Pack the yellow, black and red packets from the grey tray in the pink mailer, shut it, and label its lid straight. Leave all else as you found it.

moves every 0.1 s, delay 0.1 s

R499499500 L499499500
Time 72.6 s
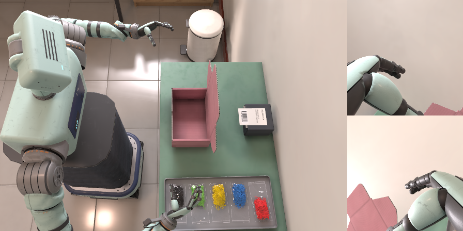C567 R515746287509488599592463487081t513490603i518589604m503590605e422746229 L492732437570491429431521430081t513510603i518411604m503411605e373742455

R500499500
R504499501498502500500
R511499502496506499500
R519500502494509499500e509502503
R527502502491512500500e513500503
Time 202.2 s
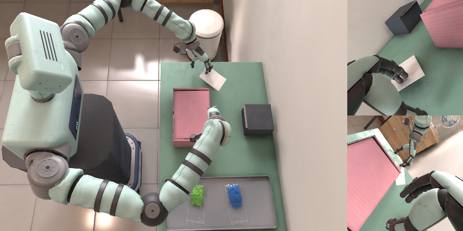C567 R541739346517599503500497600040t513513604i518565605m504566605e490702266 L533777426498598478411509545060t513497605i518425605m503424605e449709469

L490499498
hold
hold
hold
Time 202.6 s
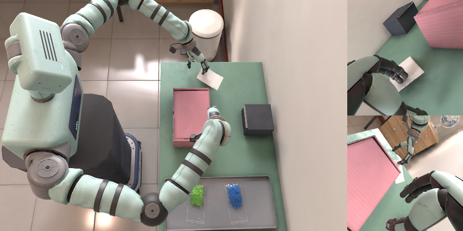C567 R541739346517599503500497600040t513513604i518565605m504566605e490702266 L530777426498598478411508545060t513497605i518425605m503424605e447709470

hold
hold
L500498500
hold
hold
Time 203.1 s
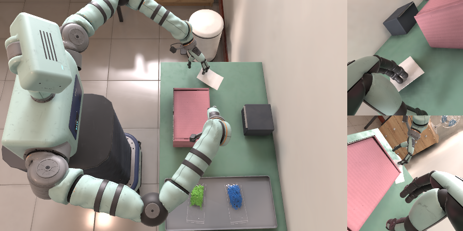C567 R541739346517599503500497600040t513513604i518565605m504566605e490702266 L531777426498597478411508545060t513497605i518425605m503424605e447709470

L500498498500499494500t500498500i500503500m500502500e499498501
L500498497500497488500t500492500i500509500m500508500
L500498497500497486500t500488500i500513500m500512500
L500498498501497486500t500488500i500513500m500512500
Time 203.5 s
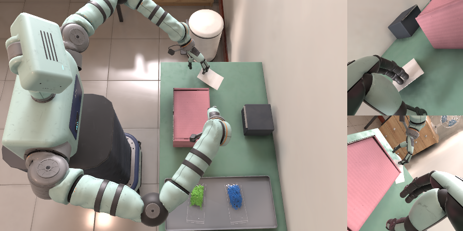C567 R541739346517599503500497600040t513513604i518565605m504566605e490702266 L532777426512597478412521542047t513491605i518432605m503431605e445708471

L500499497500497486500t500489500i500511500m500512500e494506502
L499498494499498486500t500491500i500505500m500505500e485525502
L499498494500498486500t500497500i500504500m500505500e477541501
L500498496500497486500t500497500
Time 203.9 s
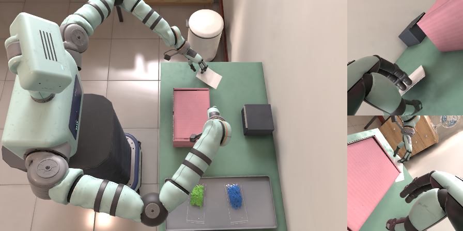C567 R541739346517599503500497600040t513513604i518565605m504566605e490702266 L533777424533592479417539539026t513480605i518442605m503441606e439716472

L501498498500497485500t500496499i500504499m500503499
L501497499500496485500t500498500i500501500m500501500
L501497499500496485500
L501498499501497486500
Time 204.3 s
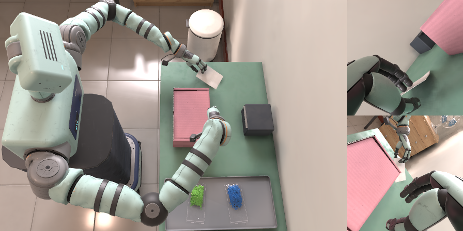C567 R541739346517599503500497600040t513513604i518565605m504566605e490702266 L534776423553583481425556535022t513478604i518444605m503443605e428735468

L501498499501498492500i500499500
L501498499
L501498498500499499500
L500498498
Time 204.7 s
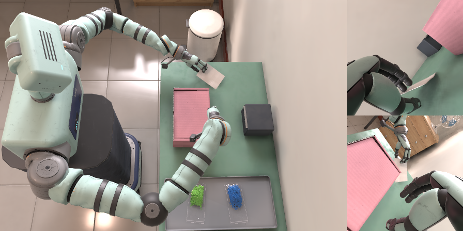C567 R541739346517599503500497600040t513513604i518565605m504566605e490702266 L535775423559579482429561534022t513478605i518443605m503443605e426741465

hold
hold
L500497499t500494500i500504500m500506500
L501496499
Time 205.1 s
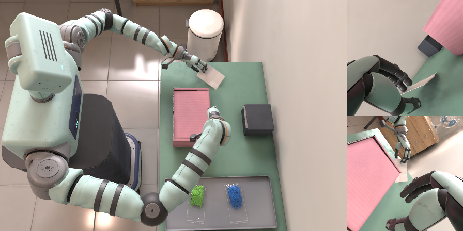C567 R541739346517599503500497600040t513513604i518565605m504566605e490702266 L535775423559579482429561534021t513477605i518444605m503444606e426741465

L501495498t500494500m500506500
L501495498t500495500i500504501m500506500
L500493498t500495500i500504501m500506500
L500492499t500495500i500505500m500506500
